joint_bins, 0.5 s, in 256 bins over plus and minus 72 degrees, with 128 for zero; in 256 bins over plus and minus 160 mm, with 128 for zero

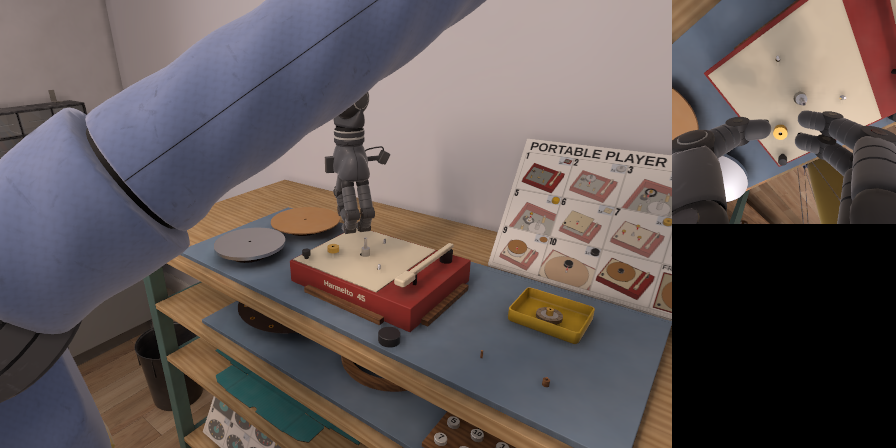R joints 125 26 -119 108 -67 25 -66, 728 -87 125, 0 1 -100, -57 -82 -1, 30, tips 0 -27 158, 15 25 160, -15 25 160. Torso joints 569. Base. Camera 29 -657 506, 69 61 -39, 65 -76 -3

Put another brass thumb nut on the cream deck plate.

129 129 114 108 130 135 76 49 128 128 128 128 128 128 128 128 128 129 128 128 128
